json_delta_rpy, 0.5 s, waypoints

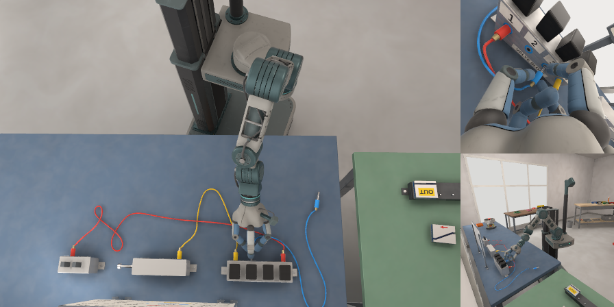R 281 -640 43, 27 -73 -62, -94 -34 -1, 11, tips 0 -19 158, 36 0 157, 0 10 156, 24 0 99. Base. Camera 307 -721 1292, -15 27 -95, 94 35 -5

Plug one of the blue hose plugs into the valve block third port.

{"arm": {"position": {"x": -2.3, "y": 7.6, "z": -4.6}, "rotation": {"roll": 0.0, "pitch": 0.0, "yaw": -0.2}, "grip": 0.04, "thumb": {"thumb_x": 0.0, "thumb_y": 2.0, "thumb_z": -1.1}, "index": {"index_x": -0.4, "index_y": 0.0, "index_z": 0.3}, "middle": {"middle_x": 0.0, "middle_y": -3.7, "middle_z": -2.1}, "ring": {"ring_x": 0.0, "ring_y": 0.0, "ring_z": 0.8}}}
